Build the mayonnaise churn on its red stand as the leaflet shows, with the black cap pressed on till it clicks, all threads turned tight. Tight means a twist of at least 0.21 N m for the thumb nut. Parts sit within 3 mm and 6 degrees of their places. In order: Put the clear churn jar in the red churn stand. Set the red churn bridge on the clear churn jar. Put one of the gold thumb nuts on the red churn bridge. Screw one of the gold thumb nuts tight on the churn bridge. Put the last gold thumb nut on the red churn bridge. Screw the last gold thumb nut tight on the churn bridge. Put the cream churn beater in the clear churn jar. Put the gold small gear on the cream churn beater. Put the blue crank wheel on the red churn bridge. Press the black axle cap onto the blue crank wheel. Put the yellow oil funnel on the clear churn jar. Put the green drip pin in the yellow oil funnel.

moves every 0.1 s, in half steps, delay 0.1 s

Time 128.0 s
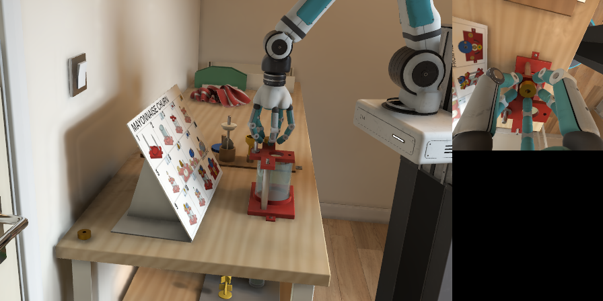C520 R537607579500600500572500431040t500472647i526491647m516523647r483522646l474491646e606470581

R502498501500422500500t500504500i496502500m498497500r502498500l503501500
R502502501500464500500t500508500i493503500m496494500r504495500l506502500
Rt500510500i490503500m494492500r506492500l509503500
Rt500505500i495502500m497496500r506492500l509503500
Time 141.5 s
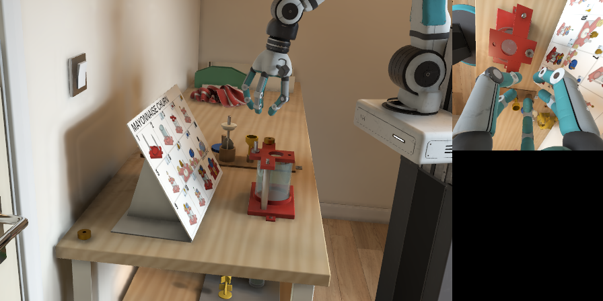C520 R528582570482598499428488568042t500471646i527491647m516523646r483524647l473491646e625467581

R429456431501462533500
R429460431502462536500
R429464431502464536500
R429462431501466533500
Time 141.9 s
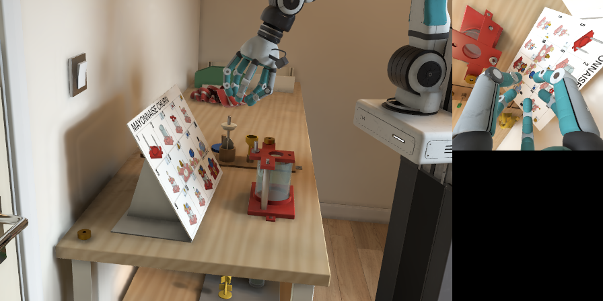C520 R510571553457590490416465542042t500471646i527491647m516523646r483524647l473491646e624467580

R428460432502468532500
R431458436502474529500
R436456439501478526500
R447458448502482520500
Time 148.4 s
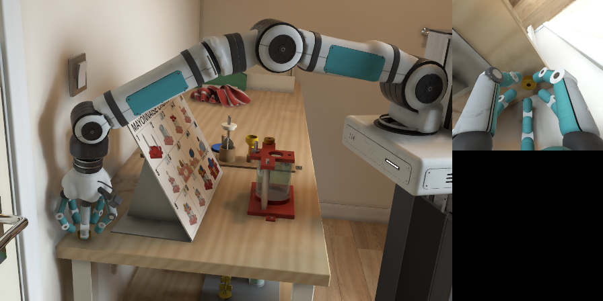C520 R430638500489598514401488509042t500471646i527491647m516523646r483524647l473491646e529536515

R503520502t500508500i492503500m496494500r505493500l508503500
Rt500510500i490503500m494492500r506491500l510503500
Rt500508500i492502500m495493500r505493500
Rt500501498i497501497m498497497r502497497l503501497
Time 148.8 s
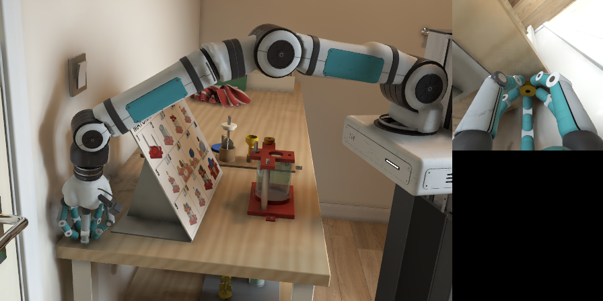C520 R430642500489598514401487509027t500480647i520494648m513518648r487518648l480493648e528538515

R503500502t500505495i491503493m494492493r507492492l510503493
Rt500510493i484505489m490487489r510487489l516505489
Ri485505491m491488492r509488492l514505492
Rt500509495m491489493r508489493
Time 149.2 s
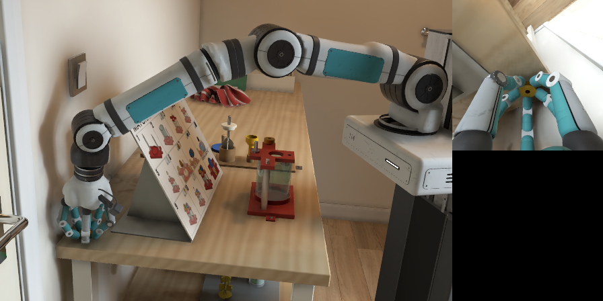C520 R431642500489598514401487509025t500480645i519493645m512516645r488516645l481494645e528538515

hold
hold
R504476500r508490493
R508456498
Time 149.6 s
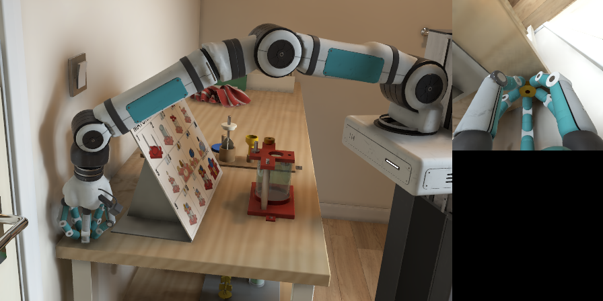C520 R431641499489598514401488509025t500480645i519493645m512516645r488516645l481494645e528537515

R511444493500498500500
R518446485501492498500
R531446467499478497500
R547446451500462496500i486506492l514503493
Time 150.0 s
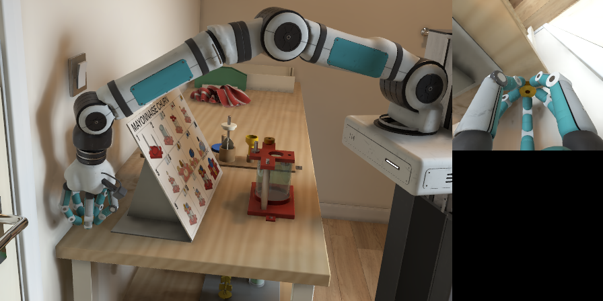C520 R434629495488598513401488501025t500480645i519493645m512516645r488516645l481494645e532526513

R565442448501450494500
R578438453502440492500
R588438468502434489500
R596442480502430489500
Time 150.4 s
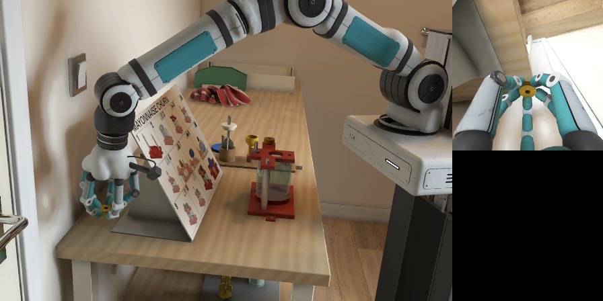C520 R450617485489599509409494459025t500480645i519494645m512516645r488516645l481493645e542508511

R599446493502428489500
R601448501502424489500
R601452513500422488500
R603456521499420490500
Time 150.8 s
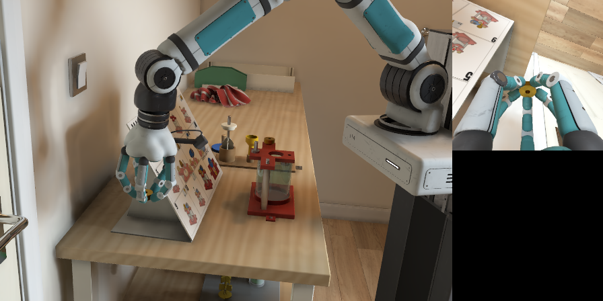C520 R472606484492600505444499417025t500480645i519494645m512516645r488516645l481493645e557490514

R604460529498420492500
R604462536500420493500
R601466541500420493500
R600470547498422492500
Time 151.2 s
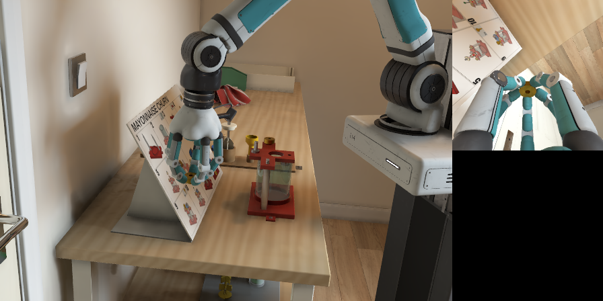C520 R491600490494600501493500400025t500480645i519494645m512516645r488516645l481493645e570480520

R598474555497424494500
R596478561496426495500
R592482568495432497500i486505492m492489493r508491494l514504492
R586486574495438497500
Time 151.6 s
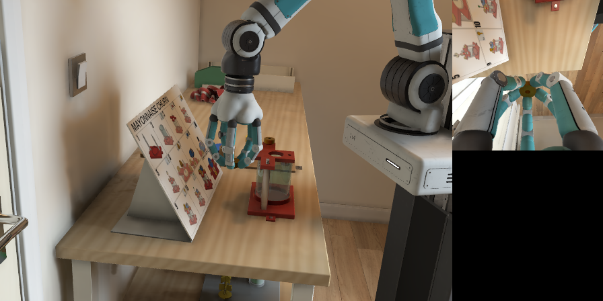C520 R512595501498600496547497412025t500480645i519494645m512516645r488516645l481493645e588471528

R581492580496446500500
R574498587496452500500
R563508595496462500500
R548518600495474501500
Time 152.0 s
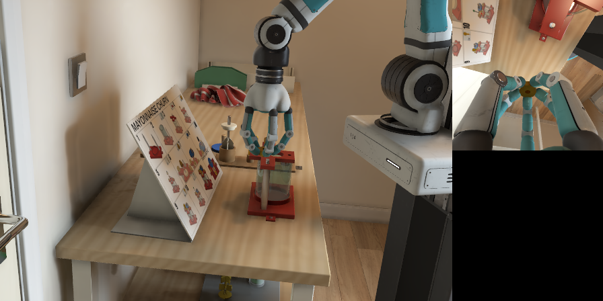C520 R529594518501600491577494436025t500480645i519494645m512516645r488516645l481494645e605467535

R526528599496484502500
R508534593499492502500
R495534571500496500500
R490526545500498500500
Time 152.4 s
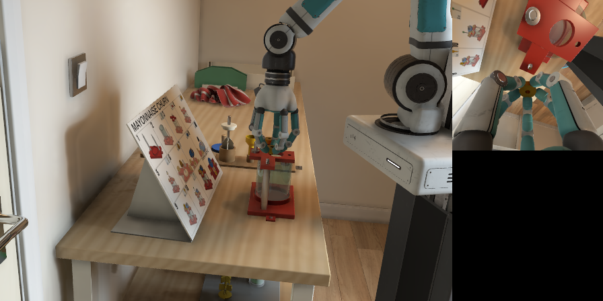C520 R534601539500599488583493445025t500480645i519494645m512516645r488516645l481494645e606467537

R492514521
hold
hold
hold
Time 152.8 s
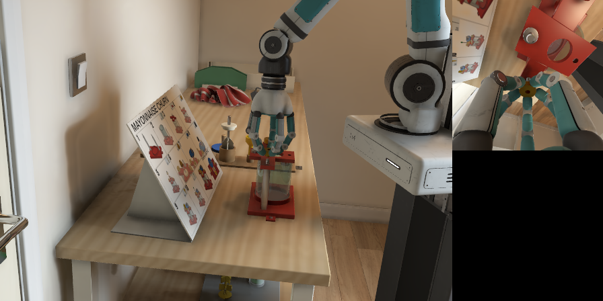C520 R533603542500599488584493445025t500480645i519494645m512516645r488516645l481494645e603468538

R499500502
hold
R499504502
R501506503
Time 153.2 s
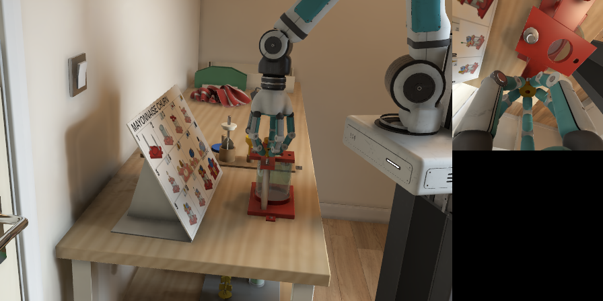C520 R533603542500599488583494445025t500480645i519494645m512516645r488516645l481494645e602468538

R502506501
R502506501
hold
R502504501
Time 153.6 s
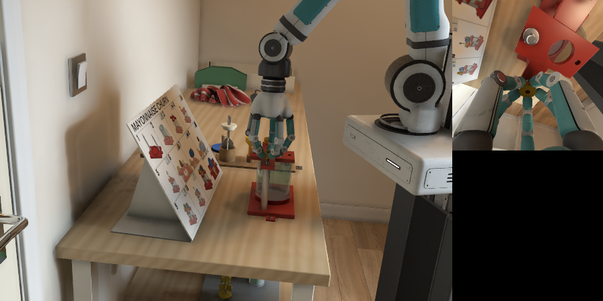C520 R533605542500599488584493445025t500480645i519494645m512516645r488516645l481494645e601468538

R502506501
R500508500
R499508502
R499508502
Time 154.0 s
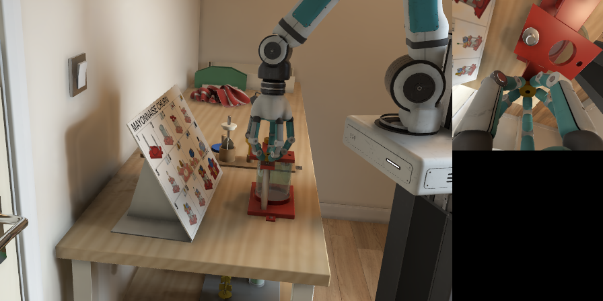C520 R533606542500599488584493445025t500480645i519494645m513516645r488516645l481494645e599468539

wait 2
Rt500507497i489504494m494491495r506493497l510503495
R500500500t500502499i496501498m498497498r502498499l504501498
Rt500499500i501500500m500501500r500500499l500499500
Rr500500499l499500500
R500500500503490502500t500499500m500501500r500501500
R500500500508478502500i501500500r499501500l499500500
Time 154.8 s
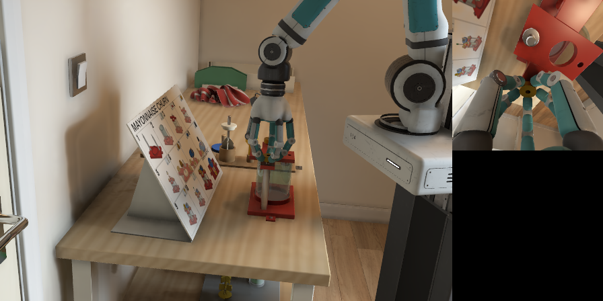C520 R533607542500599488583493445028t500479645i521493646m513518645r487517645l480493645e599468539

R500500500512472503500t500498500i502499500m501501500r499502500l498499500
R500500500512472503500
R500500500511474502500
R502498501509480501500
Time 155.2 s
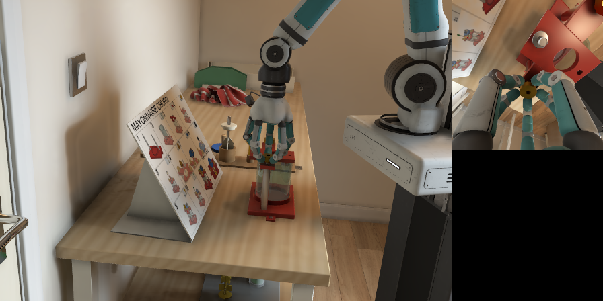C520 R532607542500600497593499463031t500477645i523493646m514519645r486519645l478493645e600468538

R502498501504490500500t500498500i502499500m501501500r499501500l498500500
Rt500497501i502499501m501502501r498502501l497499501
Ri502499501m501502501
R501500503500500500500t500498501i502499501m501502501r499502501
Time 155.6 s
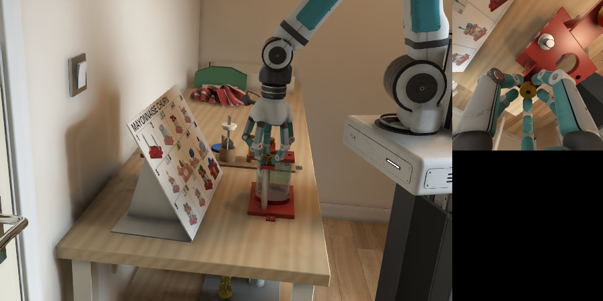C520 R532607542500600500595500470037t500473646i525492646m515521646r484521646l475492646e600468537

Rl499500501
Ri501500500
R503498502t500501500i498501500m499499500r500500501l501501500
Rt500505500i495502500m497496500r502497501l505502500
Rt500508500i492503500m495493500r504494500l508502500
Rt500510500i495502500m494492500r506491500l505501500
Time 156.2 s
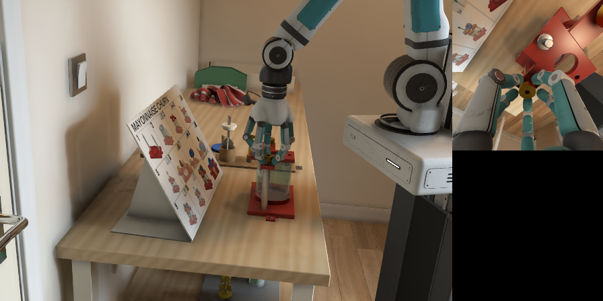C520 R533607542500600500595500470033t500476646i523493647m514520647r485521647l477493647e600468537

Rt500504500i495502500m497496500r503495500l506502500
Rt500502499i496501498m498497498r502497498l505502498
Rt500507495i489503494m494491493r506491493l512504493
Rt500512493i483505490m490486489r510486489l518506489
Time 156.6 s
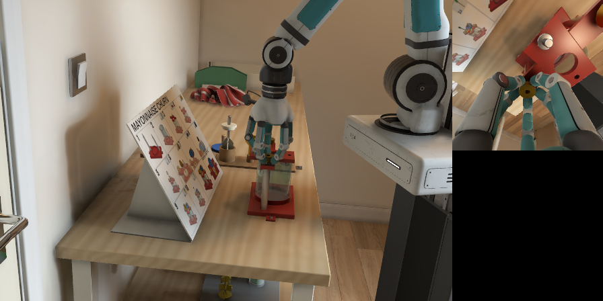C520 R533607542500600500595500470026t500480647i519494647m512516647r488517647l480494647e600468537

Rt500513492i482505489m489485489r511484489l519506488
Rt500512493i483505490r510485490l518506489
hold
Rt500512494m489486491l518506490
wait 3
R500498500
hold
Rt500510495i485503492m491488492r507487492l515506491
Rt500509496i487502494m492489493r506488494l513505493
Rt500508496i488502494m493490494r506489494
Rt500510495i486503493m491488493r507488493l514505492
Rt500512494i483504491m490486491r509486491l517506491
Rt500511495i485503492m491488492r508487493l515506492
R500500500500524500500t500512494i483504491m489486491r508485491l517506491
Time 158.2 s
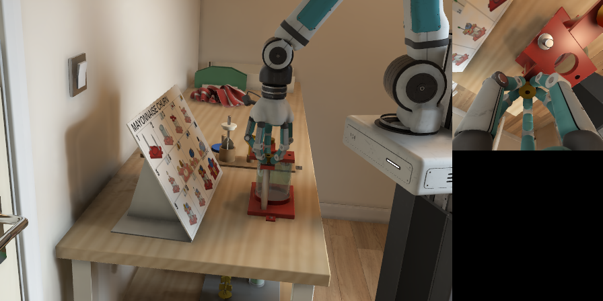C520 R533607542500600500595500470024t500480646i519494646m512516646r488517646l481494647e600468537

R500500500500564500500t500510495i485503492m490488492r507487493l515506492
R500498500500594500500t500512493i482504490m489486490r509484490l518506490
R500500500500606500500
R500500500500608500500
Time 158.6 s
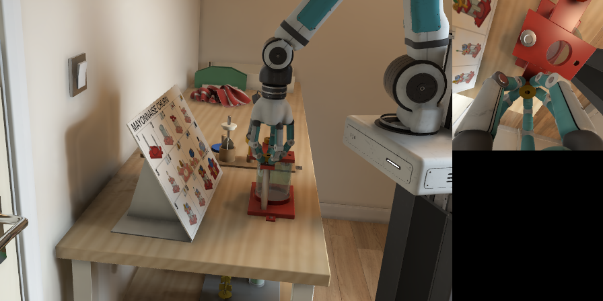C520 R533607542500600500569500428024t500480646i519494646m512516646r489517646l481494647e600468537

R500498500499608502500r508485491
R499498502499608502500
R499498502500608500500
R499498502498606499500
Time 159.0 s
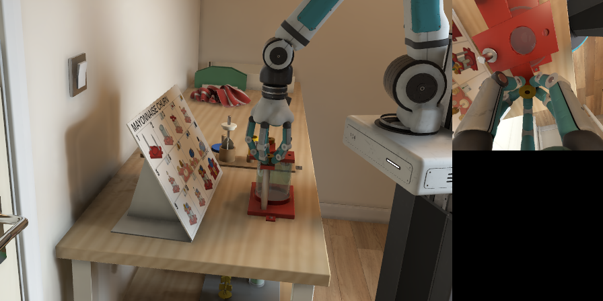C520 R533607542499600500507500400024t500480646i519494646m512515646r489517646l481494647e600468537

R499498502500606500500
R499498502500606500500
R499498502500606500500
R499498502500608500500
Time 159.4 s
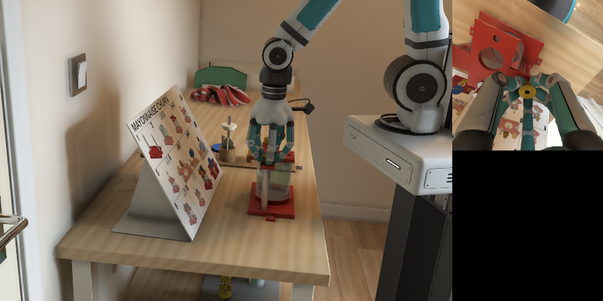C520 R533607542500600500427500431024t500480646i519494646m512515646r489517646l481494647e600468537

R499498502500608500500
R501498503499606502500
R501498503499606502500
R501498503500606500500
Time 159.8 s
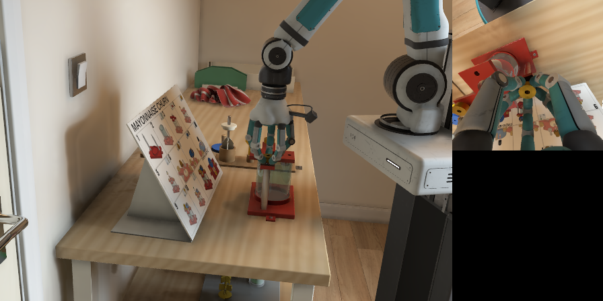C520 R533607542500600500400500494024t500480646i519494646m512515646r489517646l481494647e600468537

R501498503500606500500
R501498503500606500500i482505490m488487491r507484491l518505490
R502498501500606500500
R502498501500608500500
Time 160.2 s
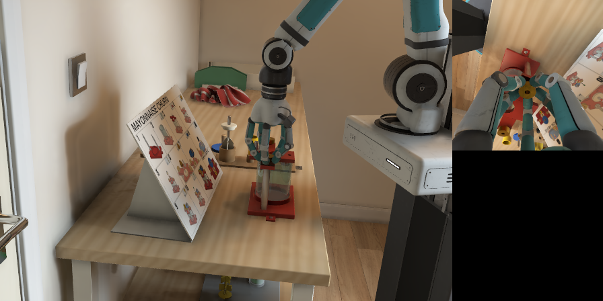C520 R533607542500600500432500573024t500480646i519494646m511515646r488516646l481493647e600468537

R502498501500608500500
R502498501500606500500
R502498501500606500500
R502498501500606500500i482503490l518507490
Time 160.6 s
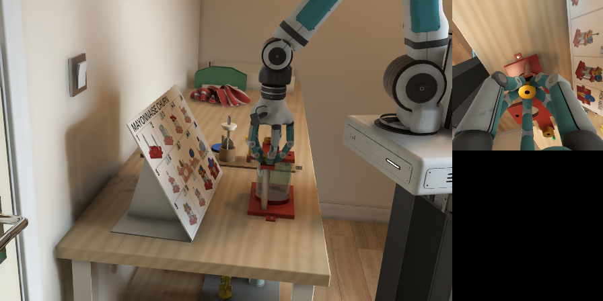C520 R533607542500600500504500600024t500480646i519494646m511516646r488516646l481493647e599468537

R502498501499606502500
R502498501499606502500
R502498501500608500500
R500498500500608500500
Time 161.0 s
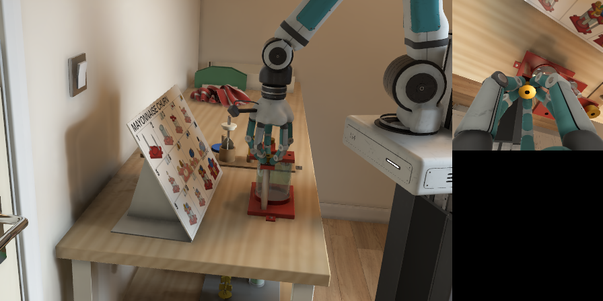C520 R533607542500600500574500568024t500480646i518494646m511516646r488516646l481493647e600468537

R500496500500596500500t500509496i487502493m493490494r506489494l513505493
R500496500500558500500t500502499i496501498m498497498r502497498l504501498
R500496500t500499500i501500500m500501500r499500500l500499500
Rr499500500l499500500
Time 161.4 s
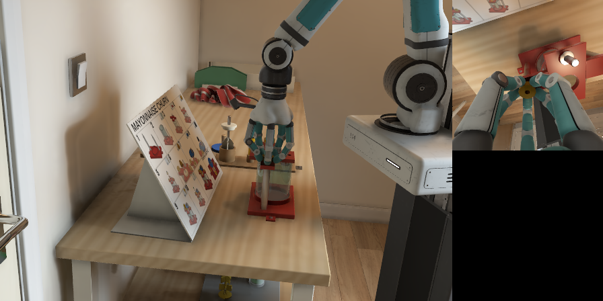C520 R533607542500600500598500518026t500479646i519494647m512516647r488518647l480493647e600468537

R500496500500490500500t500499500r499500500l499500500
R500498500500452500500i500500499m500500499
R502498501500414500500t500497499i502499499m501502499r498502499l497499499
R502498501500396500500t500495500i506497499m504505499r497504499l495498499
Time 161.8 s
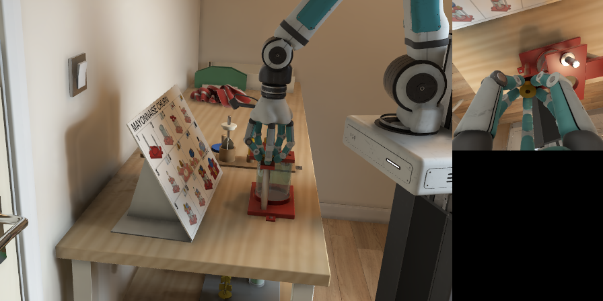C520 R533607542500600500591500541029t500478646i521494647m513519647r486518647l479493647e600468537

R502498501500394500500m504505500r498504500
R501500503500394500500i504499501m503503501
R501500503500394500500i501500501
R502500501500394500500l499500500
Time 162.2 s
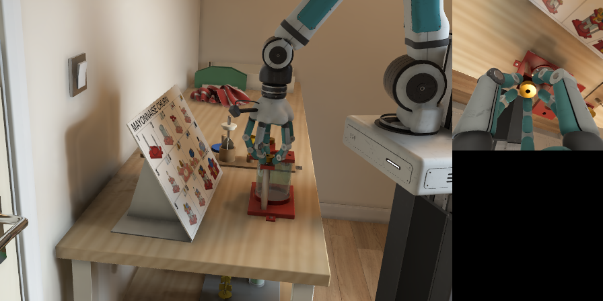C520 R533607542500600500536500593039t500473646i527492646m516523647r484522646l474491646e600468537

R502500501500394500500
R502498501498394499500
R501498503498394499500
R499500502500394500500
